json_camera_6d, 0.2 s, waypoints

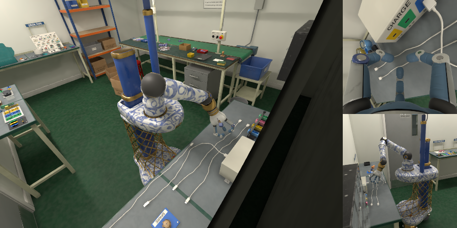R 316 108 884, 56 77 30, -69 24 68, 31, tips 0 -23 133, 20 12 132, -20 12 132. Base. Camera 759, -7 -77 -63
{"arm": {"position": [0.316, 0.108, 0.884], "rotation": [-0.452, 0.594, -0.665, -0.691, 0.238, 0.683], "gripper": 0.031, "thumb": [0.000, -0.023, 0.133], "index": [0.020, 0.012, 0.132], "middle": [-0.020, 0.012, 0.132]}, "base": [0.000, 0.000, 0.000]}

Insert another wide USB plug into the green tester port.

{"arm": {"position": [0.338, 0.086, 0.905], "rotation": [-0.303, 0.624, -0.721, -0.781, 0.271, 0.562], "gripper": 0.016, "thumb": [0.000, -0.018, 0.130], "index": [0.016, 0.009, 0.129], "middle": [-0.015, 0.009, 0.129]}, "base": [0.000, 0.000, 0.000]}
